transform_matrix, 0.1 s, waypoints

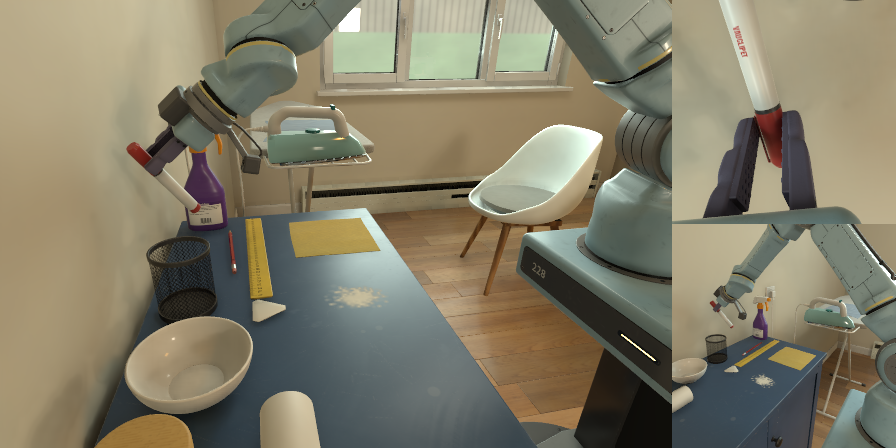R 740 -121 212, 76 -3 -65, -23 92 -31, 19. Camera 607 430 352, -18 -90 -41, -98 19 0
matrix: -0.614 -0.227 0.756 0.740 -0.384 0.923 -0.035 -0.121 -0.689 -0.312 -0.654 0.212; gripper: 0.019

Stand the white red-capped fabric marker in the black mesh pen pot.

matrix: -0.545 -0.125 0.829 0.745 -0.178 0.984 0.032 -0.102 -0.819 -0.130 -0.558 0.221; gripper: 0.000
